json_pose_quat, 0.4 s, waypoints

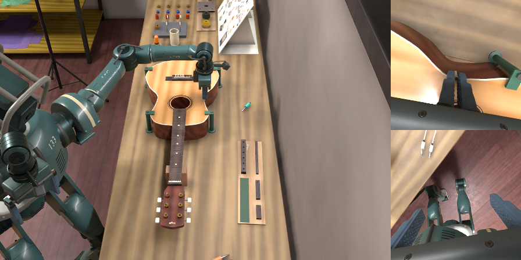R 324 -139 1152, 0 0 -100, 0 -100 0, 110. L 231 707 908, -1 1 -100, 59 -81 -1, 6. Base. Camera 1122 -474 2132, -45 56 -69, 79 61 -2
{"right": {"position": [0.324, -0.139, 1.152], "rotation": [0.001, -1.000, 0.000, 0.000], "gripper": 0.110}, "left": {"position": [0.231, 0.707, 0.908], "rotation": [0.005, -0.951, -0.310, 0.004], "gripper": 0.006}, "base": [0.000, 0.000, 0.000]}

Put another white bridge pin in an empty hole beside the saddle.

{"left": {"position": [0.229, 0.707, 0.927], "rotation": [0.006, -0.951, -0.310, 0.003], "gripper": 0.007}}
